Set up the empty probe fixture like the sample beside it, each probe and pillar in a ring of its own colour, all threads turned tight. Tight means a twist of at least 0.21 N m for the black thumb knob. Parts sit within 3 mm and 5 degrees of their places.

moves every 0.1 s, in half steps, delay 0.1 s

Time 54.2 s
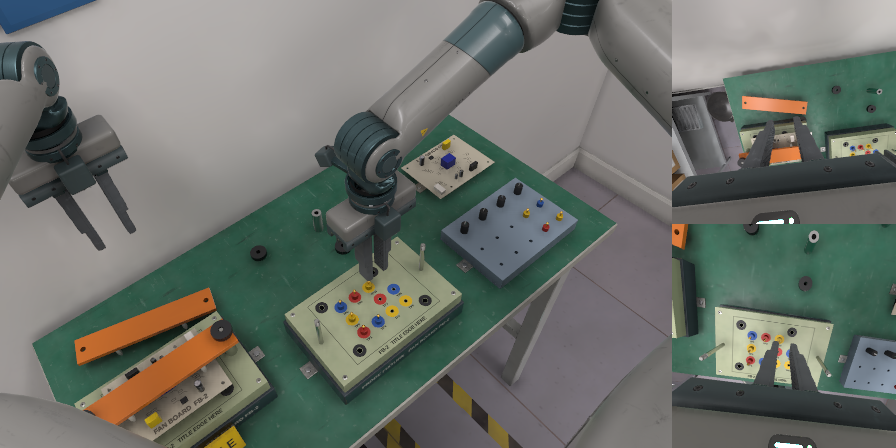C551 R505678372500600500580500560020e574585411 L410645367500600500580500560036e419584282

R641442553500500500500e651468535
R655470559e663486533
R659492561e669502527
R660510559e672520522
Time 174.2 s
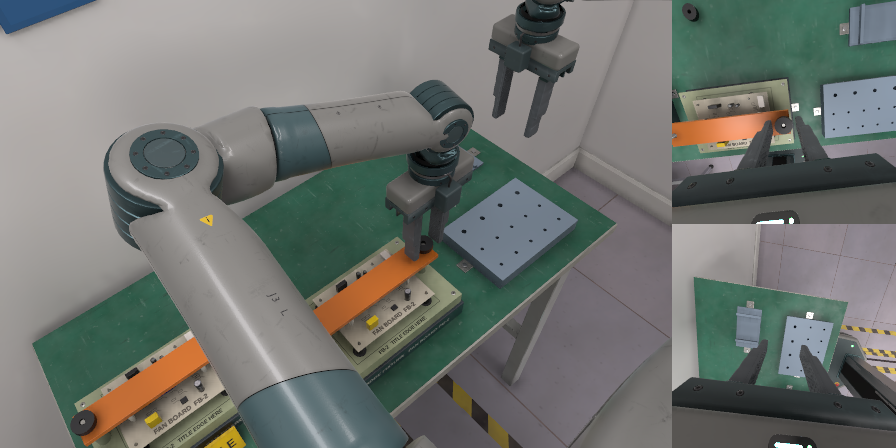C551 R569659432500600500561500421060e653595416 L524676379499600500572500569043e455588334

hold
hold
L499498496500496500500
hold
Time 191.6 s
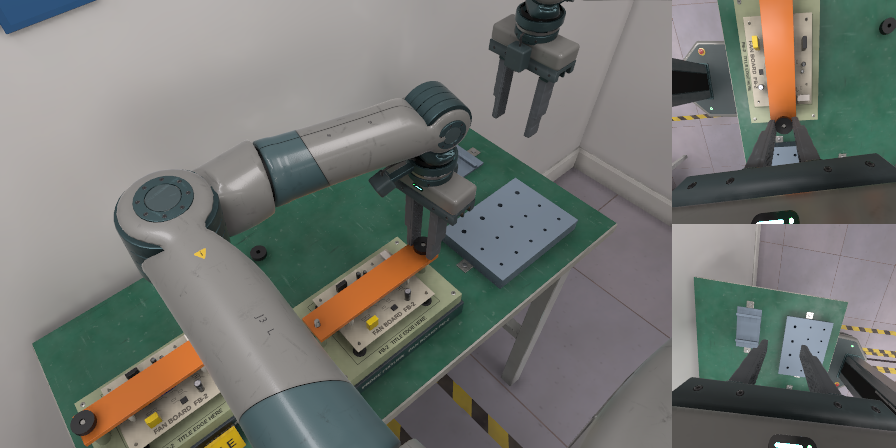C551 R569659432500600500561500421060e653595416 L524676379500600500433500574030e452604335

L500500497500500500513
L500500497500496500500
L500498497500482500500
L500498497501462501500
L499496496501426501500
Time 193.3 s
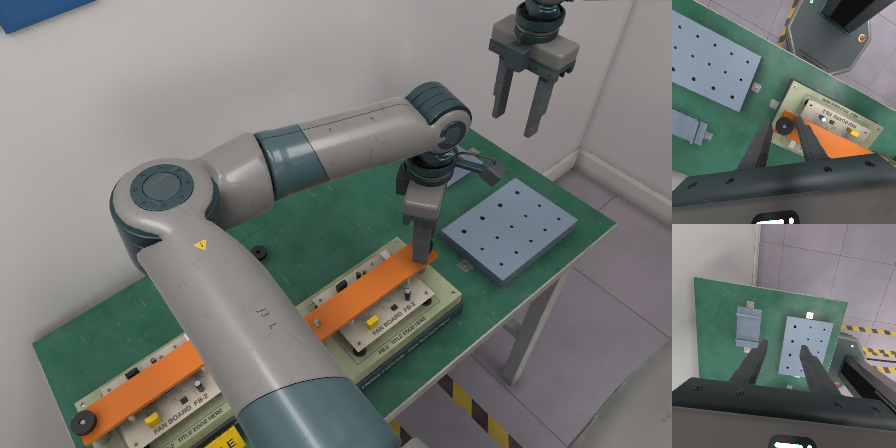C551 R569659432500600500561500421060e653595416 L524676379500600500479500402043e452600335

L499498499500354500500
L499498499500354500500
L500498497500354500500e501484499
L500498497501354499500
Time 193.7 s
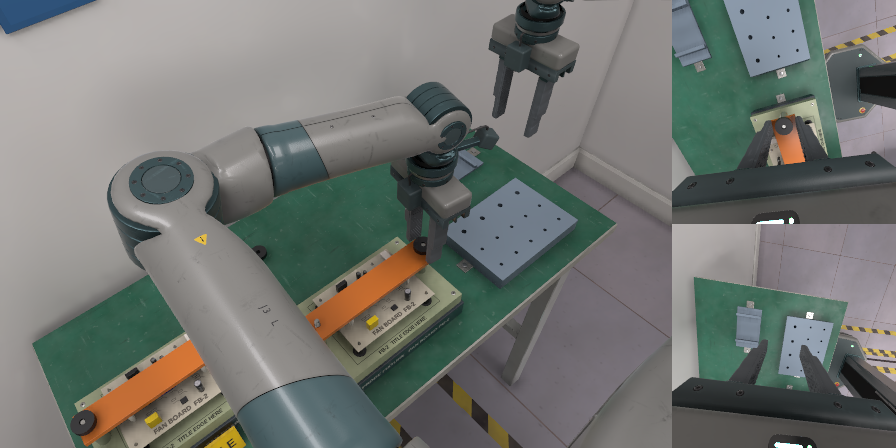C551 R569659432500600500561500421060e653595416 L524676379500600500558500419043e452597334

L500498497501352499500e504480499
L500498497501352499500
L499498499499352499500
L500498497499356499500e506482500
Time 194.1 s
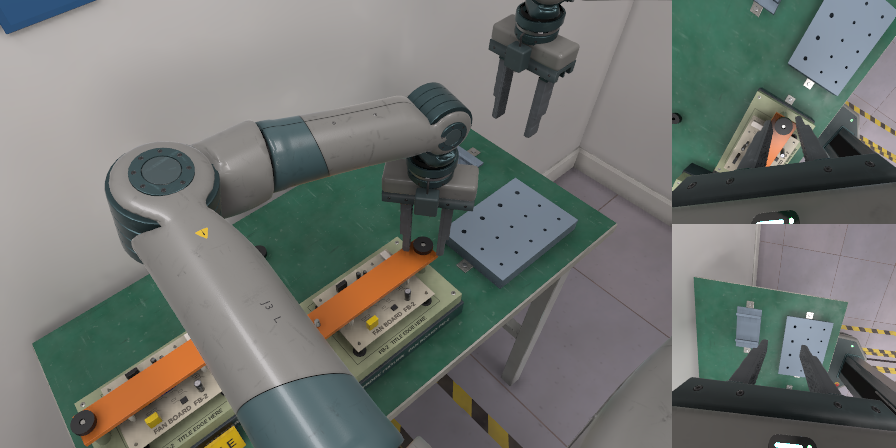C551 R569659432500600500561500421060e653595416 L524676379500600501599500488043e453594334

L500498497499368499500
L500498497500386500500
L500498497500422500500
hold
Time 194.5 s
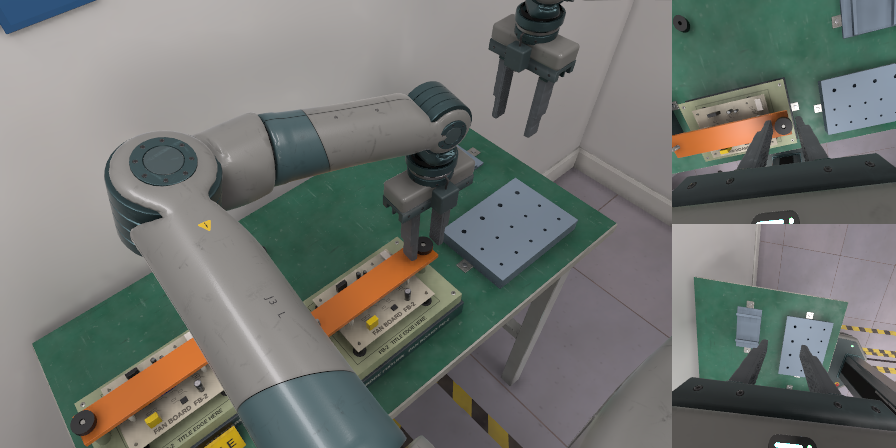C551 R569659432500600500561500421060e653595416 L524676379500600500580500560043e454591334

hold
hold
hold
hold
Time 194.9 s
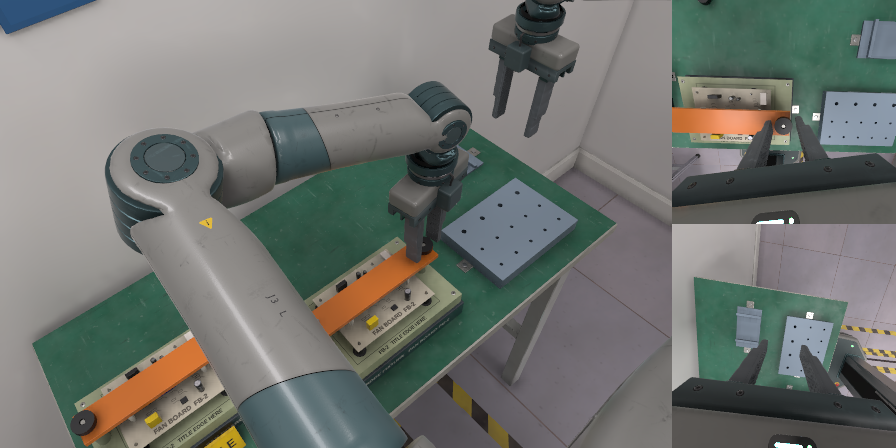C551 R569659432500600500561500421060e653595416 L524676379500600500568500574043e454590334

L499498496500500500460
L499498496500500500460
L500498497501500499471
hold
L499498496501514499500
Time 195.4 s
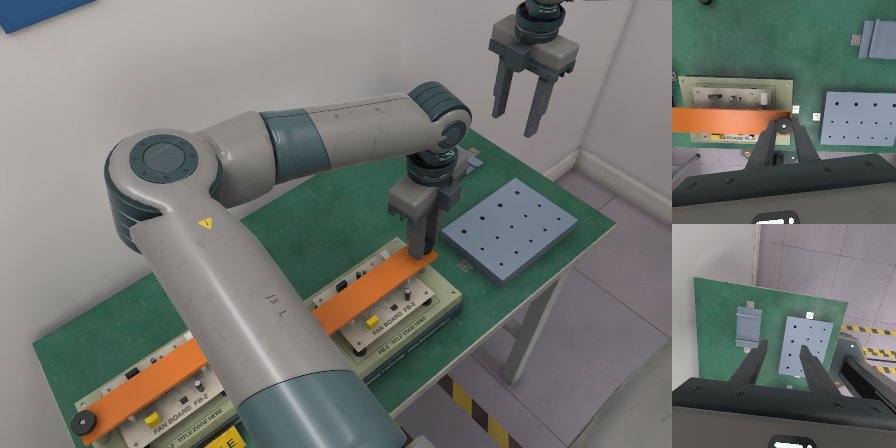C551 R569659432500600500561500421060e653595416 L524676379500600500568500574029e454590334

L499498496501540499500
L499498496500574500500e499510501
L500500497500606500500
L500500497500630500500
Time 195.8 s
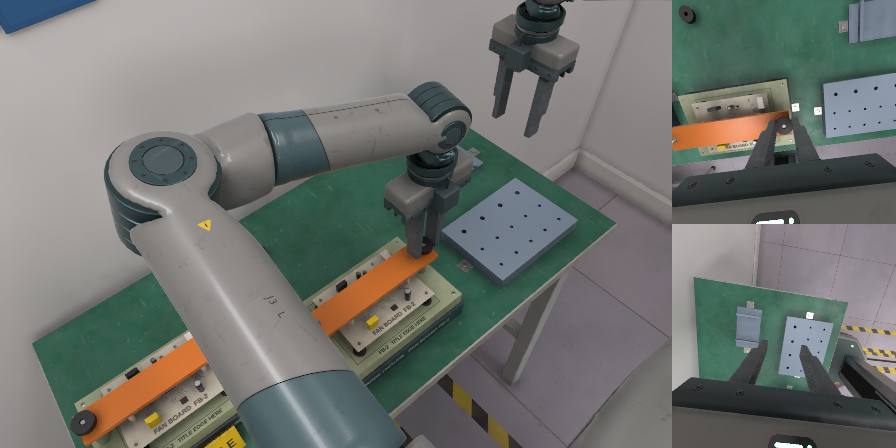C551 R569659432500600500561500421060e653595416 L524676379500600500584500554029e454591334

L500500497500642500500e497522503
L500500497500648500500
L499500496500648500500
L499500496500648500500
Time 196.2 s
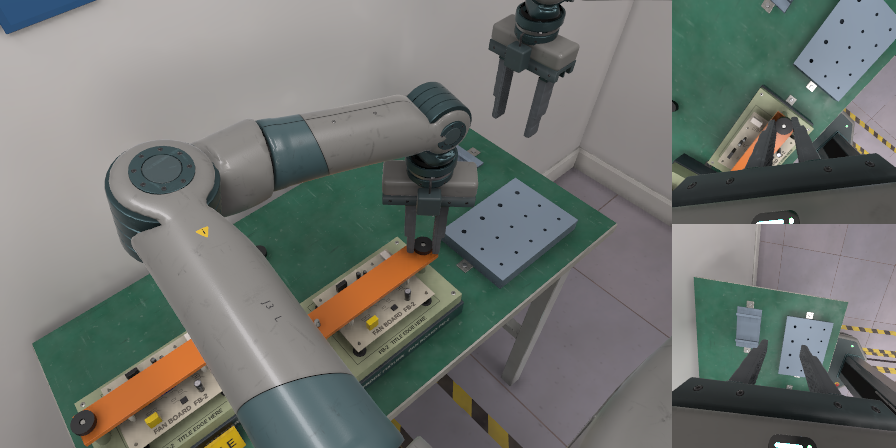C551 R569659432500600500561500421060e653595416 L524676379500600500598500478029e453594334

L499500496500648500500e496520501
L499500496501648501500
L499500496501650501500
L499500496501650501500
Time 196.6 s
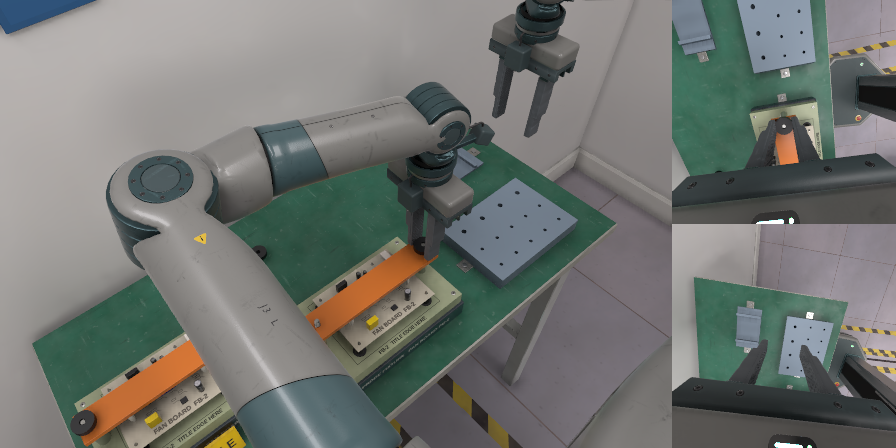C551 R569659432500600500561500421060e653595416 L524676379500600500549500413029e452597334

L499500496501650501500e499516501
L500500497501648501500
L500500497501648501500
L500500497500648500500
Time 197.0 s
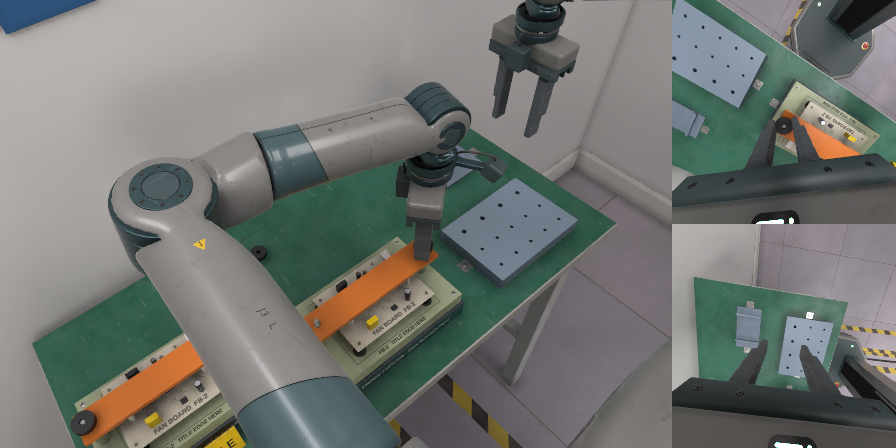C551 R569659432500600500561500421060e653595416 L524677379500600500468500405029e452600334

L499500496500648500500e497514500
L499500496500640500500
L499500496500626500500
L499500496500598500500
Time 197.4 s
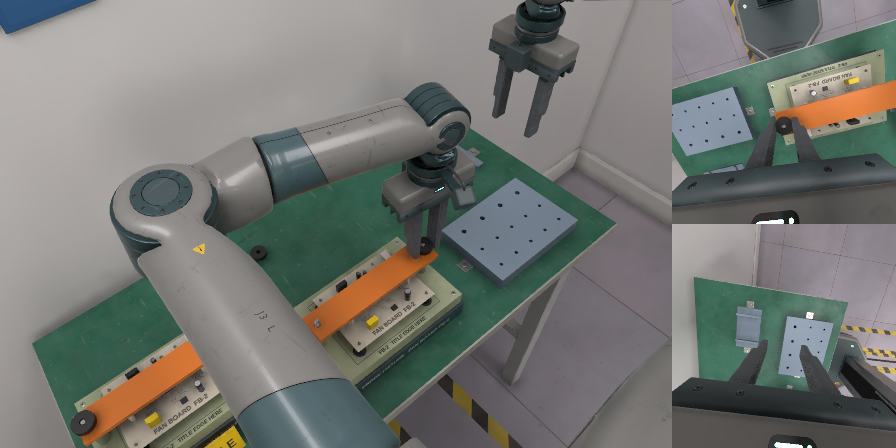C551 R569659432500600500561500421060e653595416 L524677379500600500409500458029e451602334

L499500496501560501500
hold
L500500497500514500500
hold
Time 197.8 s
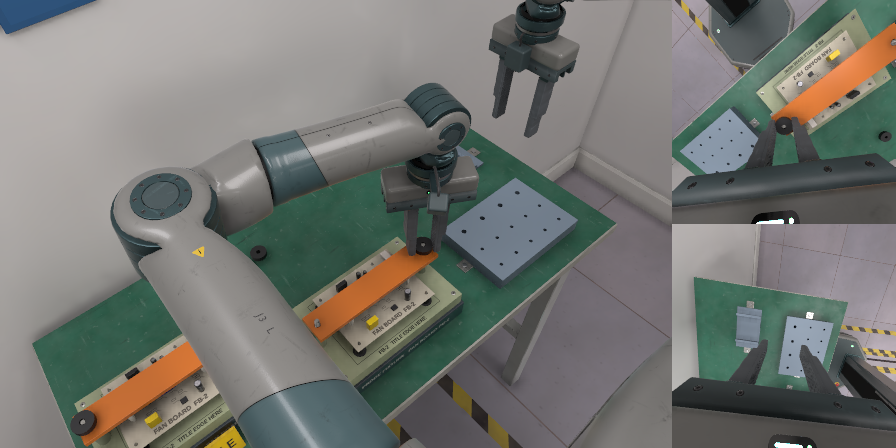C551 R569659432500600500561500421060e653595416 L524677379500600501401500488029e451603334

hold
hold
L500498497500504500519
hold
hold
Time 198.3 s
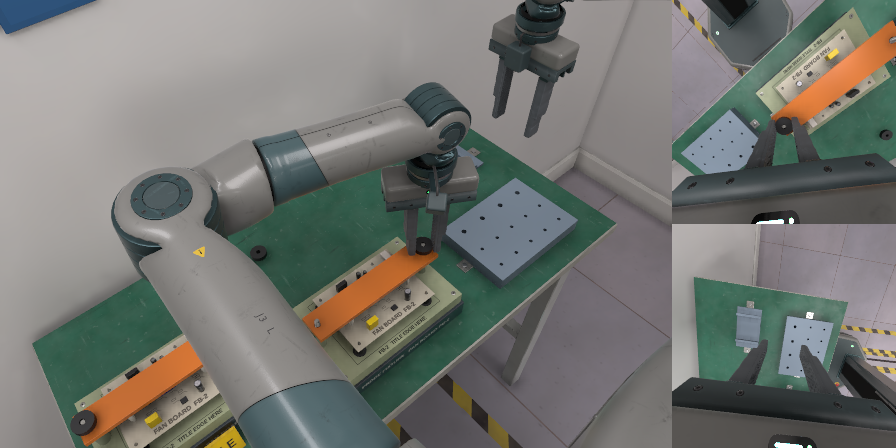C551 R569659432500600500561500421060e653595416 L524677379500600500401500489041e451603335

hold
L500494497
L499482499
L493466498500498500500
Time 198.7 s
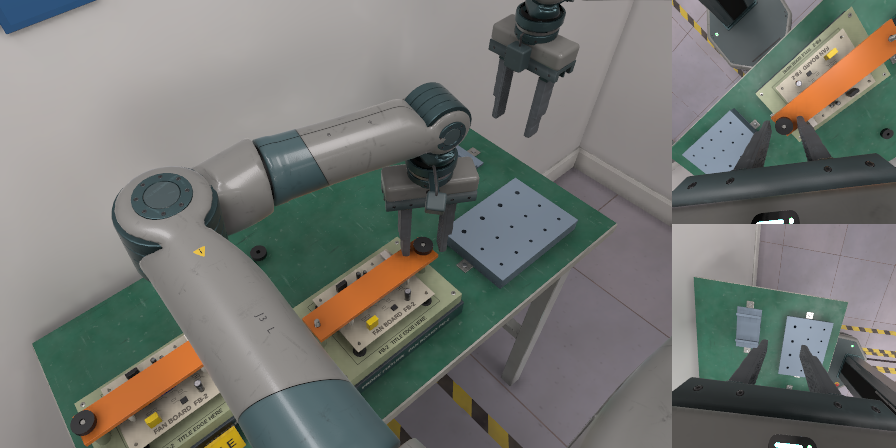C551 R569659432500600500561500421060e653595416 L524677379500600500400500491048e451603335

L469456507500478500500
L440456514500456500500e472470472
L411476522500428500500
L394498526500412500500
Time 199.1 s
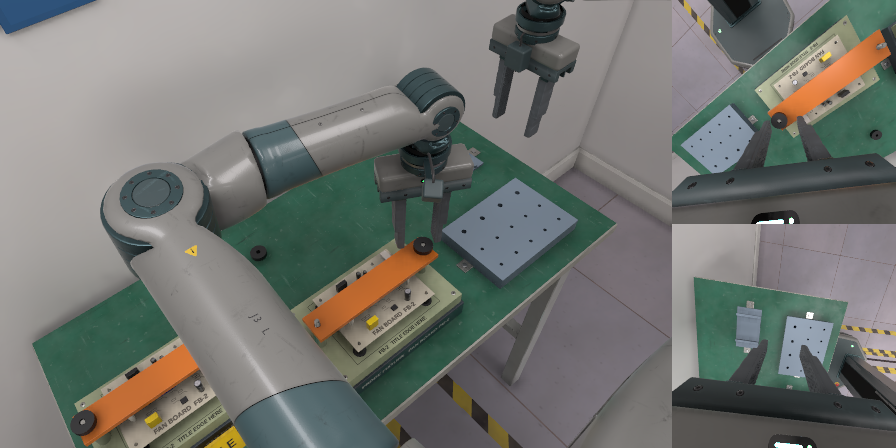C551 R569659432500600500561500421060e653595416 L520671380500600500402500481048e450600333

L388522529500400500500
L385534532501398501500
L385542532501396501500e461520463
L385546532501396501500
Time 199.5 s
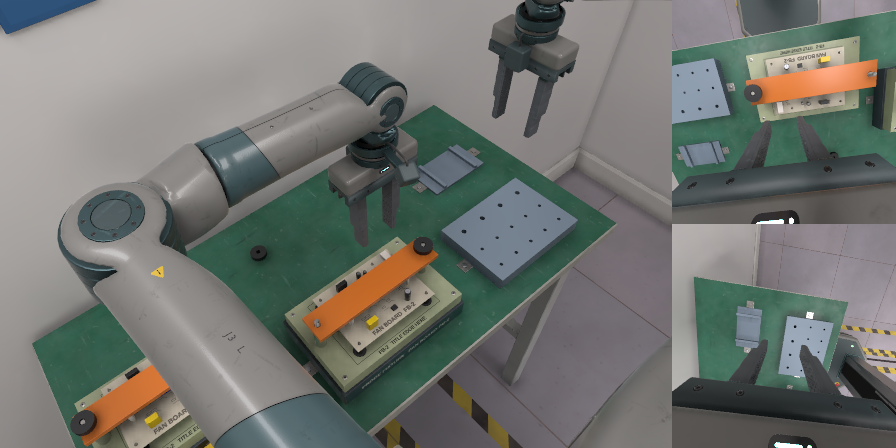C551 R569659432500600500561500421060e653595416 L503673385500600500425500434048e442600326

L387548530503396500500
L385552529501396501500
L384554530501396501500
L384556530500396500500e485536487
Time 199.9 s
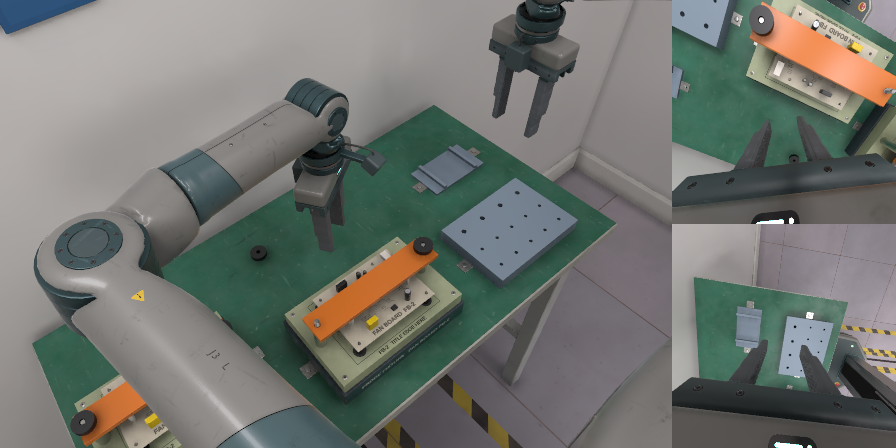C551 R569659432500600500561500421060e653595416 L484681391500600500474500403048e436604320

L385558532500396500500e489534488
L387558530503398500500e493534495
L391558529501402501500e499538499
L397554527501408501500e503536503
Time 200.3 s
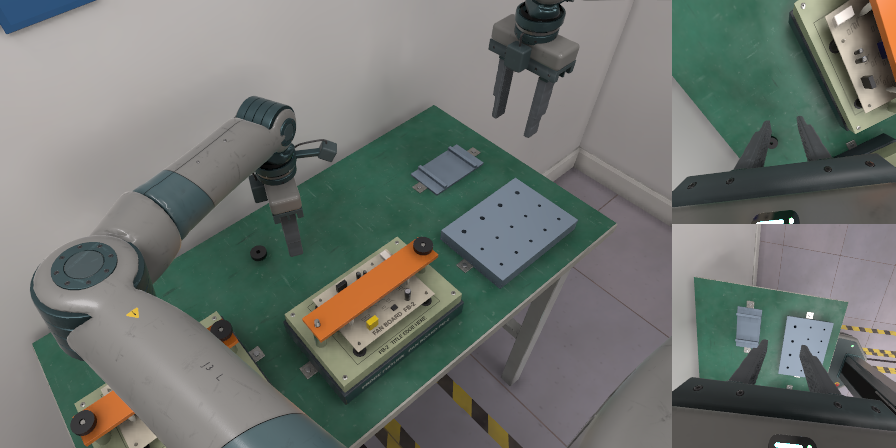C551 R569659432500600500561500421060e653595416 L465690396501600499533499406048e434610318

L417544522501430501500
L437532514501452501500
L463520507
L481508503501490501500
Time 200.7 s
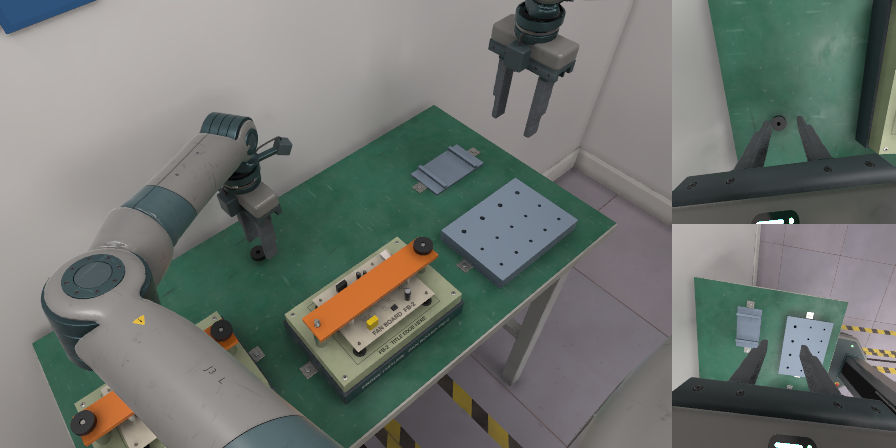C551 R569659432500600500561500421060e653595416 L451699401500600500570499429048e434615318

hold
hold
hold
L500512497
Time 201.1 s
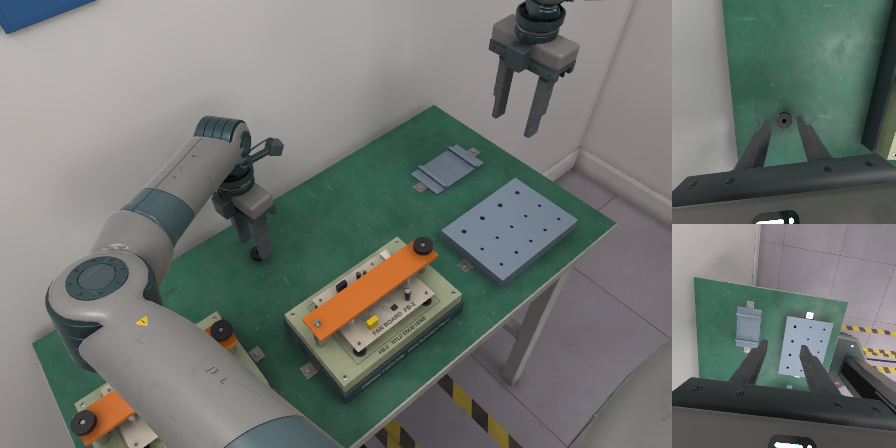C551 R569659432500600500561500421060e653595416 L448700401500600500573500432048e434616318

L501524499
L502534496
L502534496
L500522497
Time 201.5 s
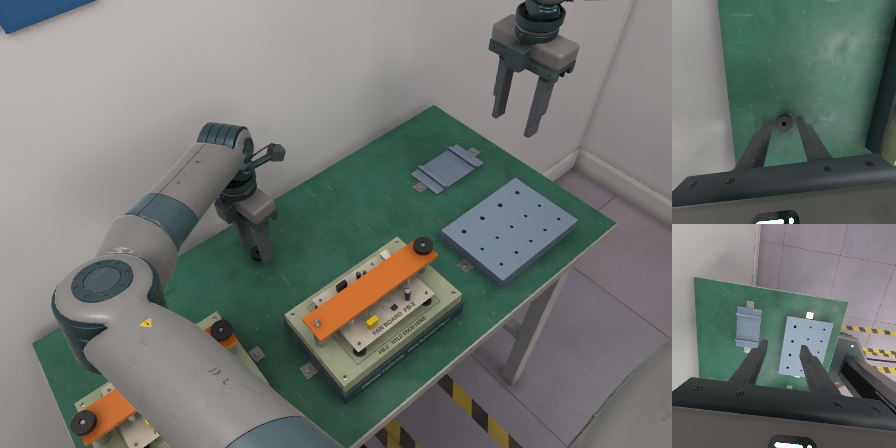C551 R569659432500600500561500421060e653595416 L449704401500600500573500432048e434618319

hold
hold
hold
hold
L500500497500500500474
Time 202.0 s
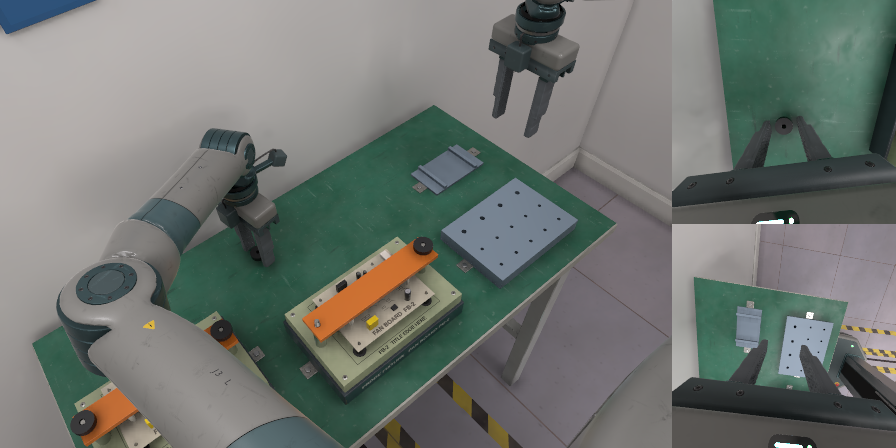C551 R569659432500600500561500421060e653595416 L449706401500600500573500432048e435620319

hold
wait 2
L500492497
L500482497
L503454489501490499500
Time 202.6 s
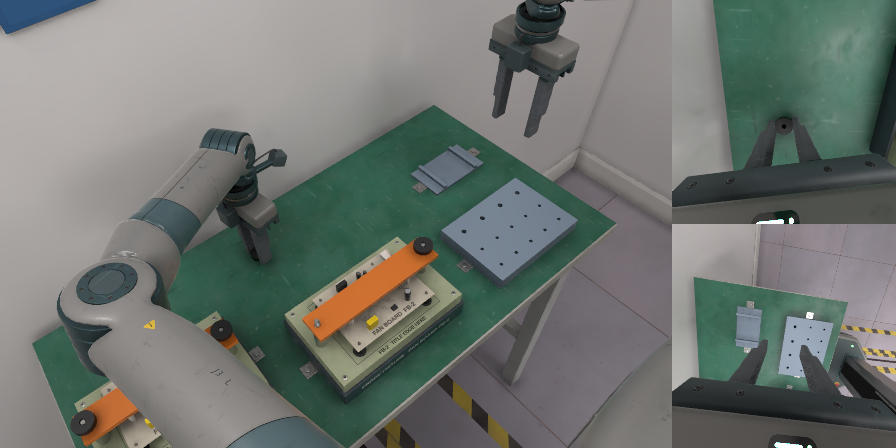C551 R569659432500600500561500421060e653595416 L449706401500600500573500432030e435620319

L513416472501476499500e480450481
L525394453501452499500
L537390434500424500500
L545404421499402499500
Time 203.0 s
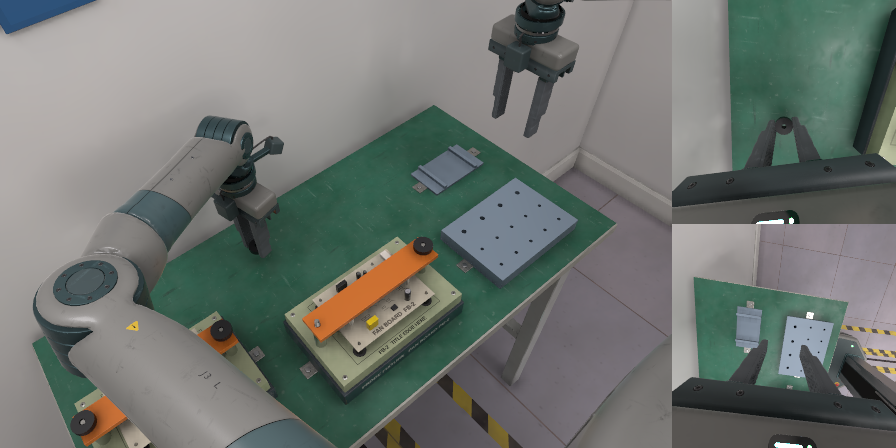C551 R569659432500600500561500421060e653595416 L450696398500600501580501440030e432613315

L549418414499388499500e471444451
L551428413499384496500e473450449
L552438412499382496500e478454455
L552444409497380497500e479458454
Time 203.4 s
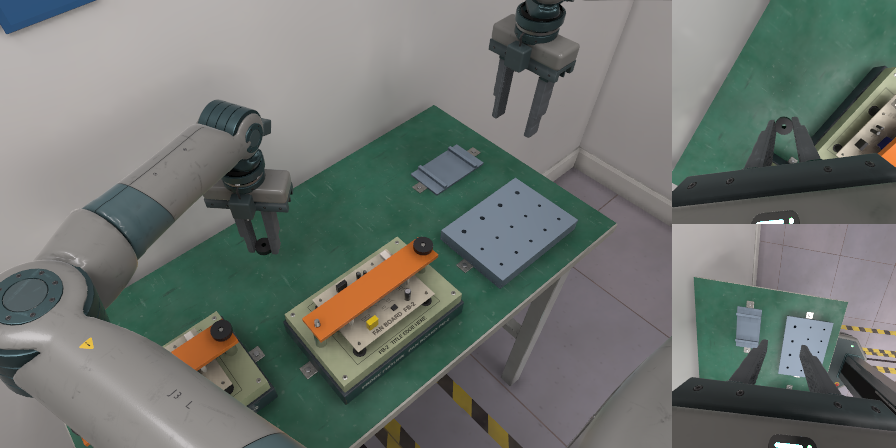C551 R569659432500600500561500421060e653595416 L458681386499600501600501494030e426603306

L554450408497378497500e483460458
L554456408499376499500e484458455
L552462409499376499500
L554466408500376497500
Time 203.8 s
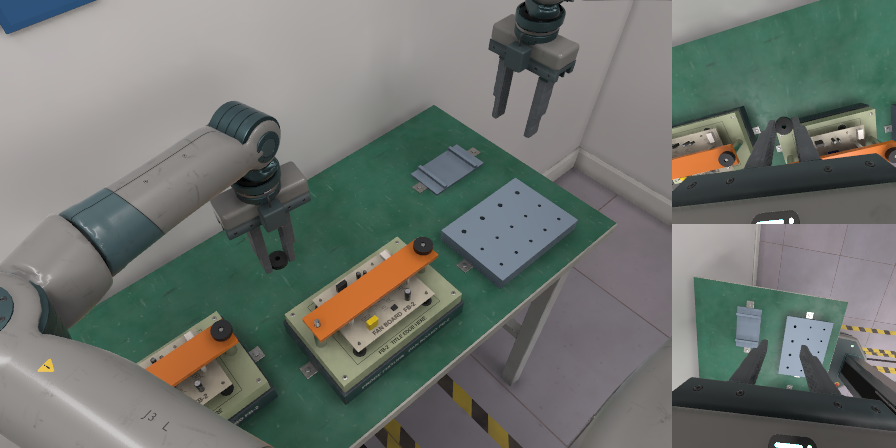C551 R569659432500600500561500421060e653595416 L466673372499600501581500559030e423596298

L552472409499378496500
L552480409500378497500e496456466
L551490413497384497500e508424471
L546506423499404499500e515422481
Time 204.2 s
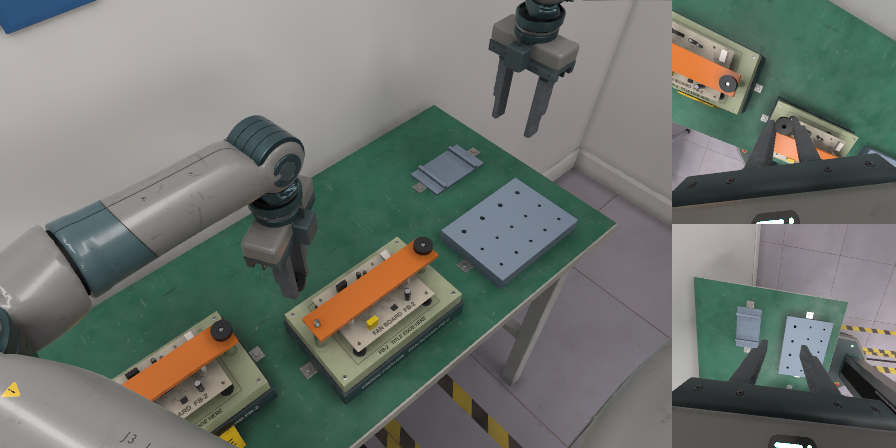C551 R569659432500600500561500421060e653595416 L474668357500600501525499597030e421590291

L535522438499428499500e512450489
L523530460499458499500
L511528479
L503518492
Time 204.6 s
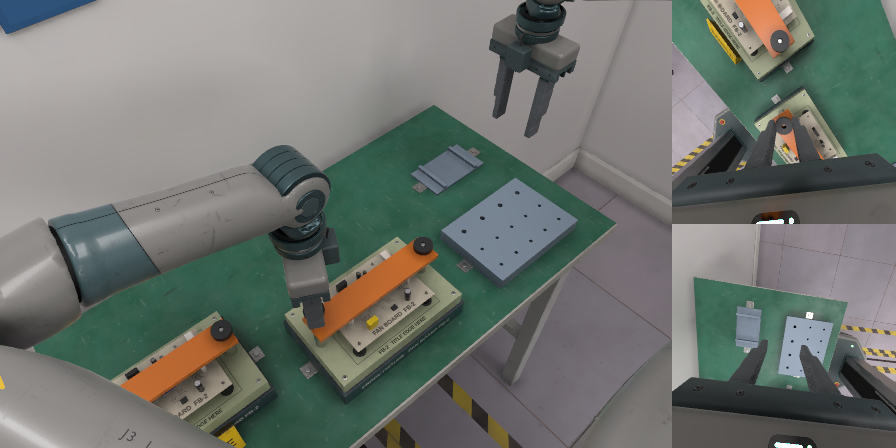C551 R569659432500600500561500421060e653595416 L481671347499600501479499598030e422580289

hold
hold
hold
L499500499
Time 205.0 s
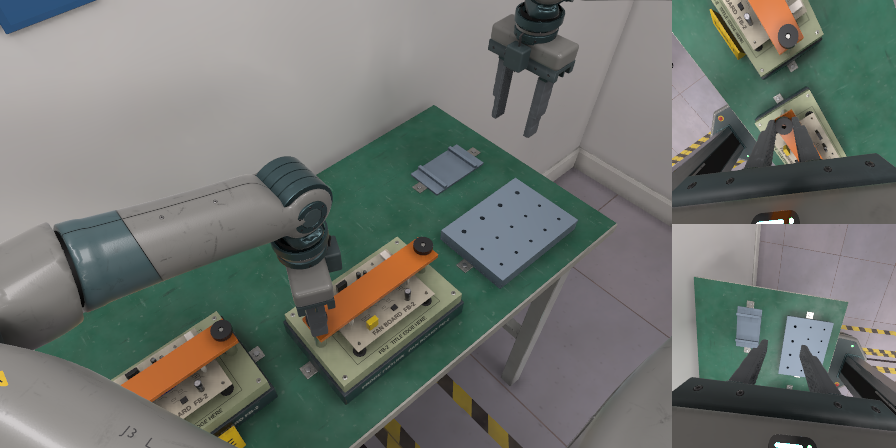C551 R569659432500600500561500421060e653595416 L481673346500600500476500597030e422581289

L497502500
L497508500
L500510500
L500512500
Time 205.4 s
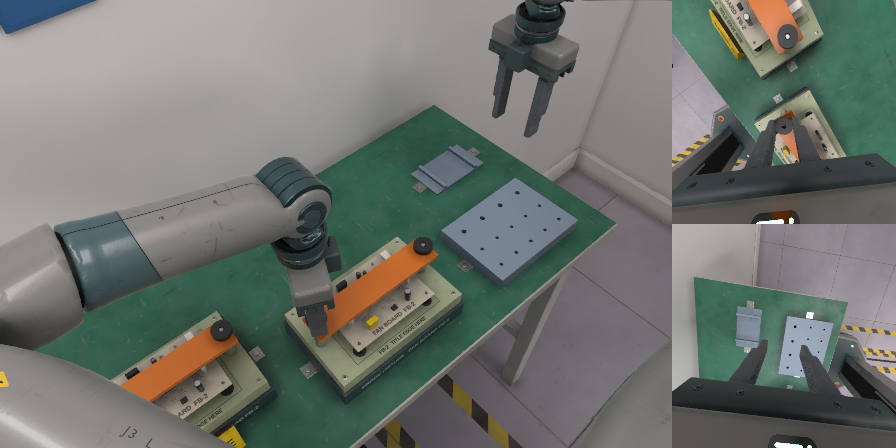C551 R569659432500600500561500421060e653595416 L481674346500600500476500597030e422581289

L501512499500504500500
L499506499500530500500
L500502497500564500500
L500502497501600501500e496514501
